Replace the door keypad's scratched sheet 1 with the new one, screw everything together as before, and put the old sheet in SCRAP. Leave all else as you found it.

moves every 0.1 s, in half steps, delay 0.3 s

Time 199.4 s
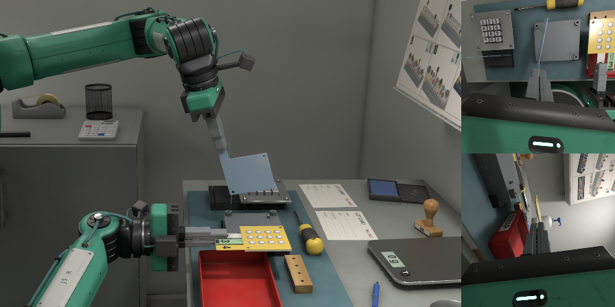C518 R502620503600499510499400500000e425642410 L498593542534593514475523406000e453548623

L501522499545570471500
L500524497545566468500e496506510
L500532497543556458500
L499540499540542450500
L499546499534528441500
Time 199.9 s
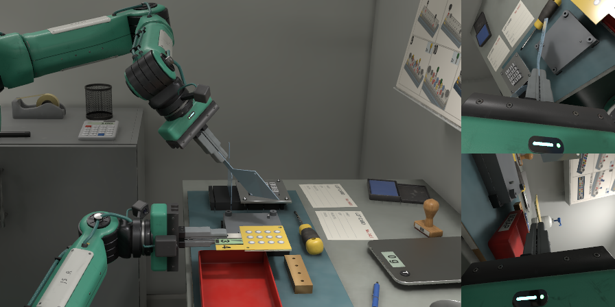C518 R502620503600499510499400500000e425642410 L499599542568572515440566455000e452546625

L496548496528516439500
L494550497523510439500
L494550497518508440500
Re501500501 L493552496513506454500e519580460
L493550496509502470500e505594486
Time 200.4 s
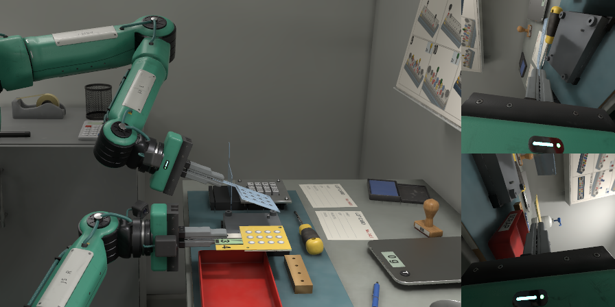C518 R502620503600499509499400500000e425642410 L499611542594531512470595490000e455552620

L496544502504500484500e493586507
L497534503501500493500e489564514
L499516501e492534512
L499504499e496514507
hold
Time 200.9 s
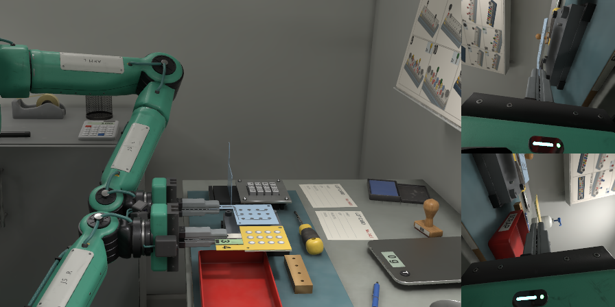C518 R502620503600499510499400500000e425642410 L498625542599500510500600500000e458576613

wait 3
L499498501
hold
hold
L499498501
hold
hold
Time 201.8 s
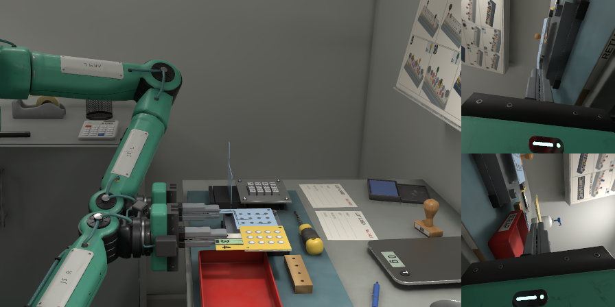C518 R502620503600499510499400500000e425642410 L498626542599500510500600501000e458578614

L499500499500502500500
L499502499500504500500e493512510
L499506499e490522516
L497510500e490528513
L497510500e490528510
L499510501e490526507
L499510501e489526512
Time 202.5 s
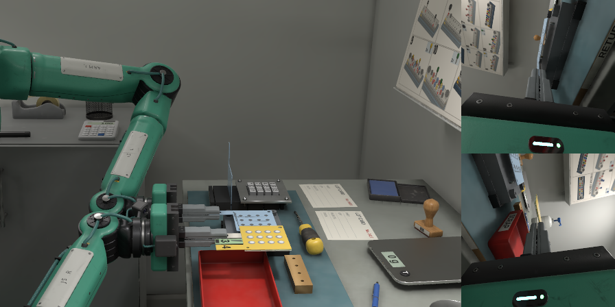C518 R502620503600499510499400500000e425642410 L498627542600500509500600501000e456581616

L499510501e490524510
Le493516507
hold
hold
hold
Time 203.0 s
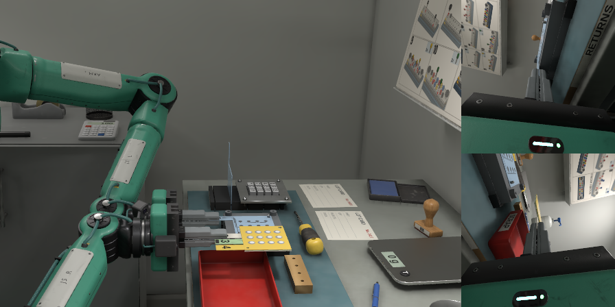C518 R502620503600499510499400500000e425642410 L498630542600500508500600501000e454587618

L499500501500500500516
hold
hold
hold
hold
hold
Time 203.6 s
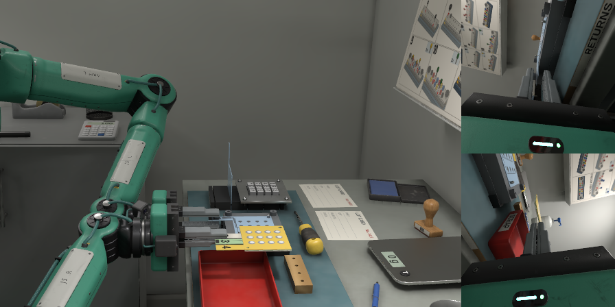C518 R502620503600499510499400500000e425642410 L498630542600500508500600501016e454587619

L489498497
L474498498e493518504
L459496500
L449490501500498503500
L459474511499498513500
L485448527498498528500
R499498504 L511428544497498544500e476420574
R496498513 L524422548496498554500e469400581
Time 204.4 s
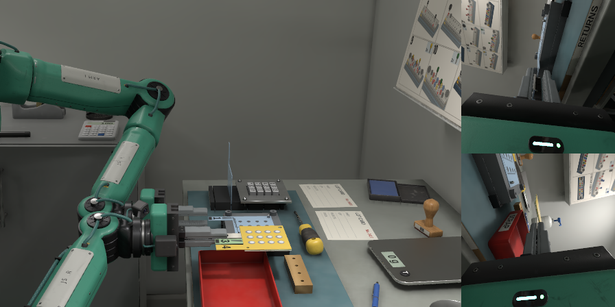C518 R502620503600499510499400500000e425642410 L490629542600502509498600501016e452590621

R495498520 L531430543494498561500e464402576
R496500524 L538442539495498567500e463412562
R496500527e505506515 L545454534496500571500e468420542
R496498530e509508531 L546460530495500572500
R496498530e511510532 L546464530490494571500
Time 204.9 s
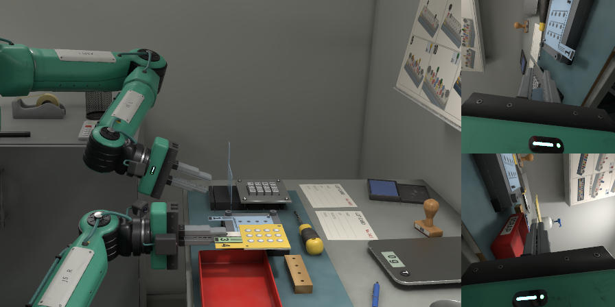C518 R502620506600499509499400500000e426643414 L494611552589546509455589496016e444567639

R495500531e509512534 L546468533488484571500
R494500530e508508532 L546474539485474565500
R494500530 L545484543483460556500
R495500531 L542496549484448543500
R496500530 L541504550485440533500
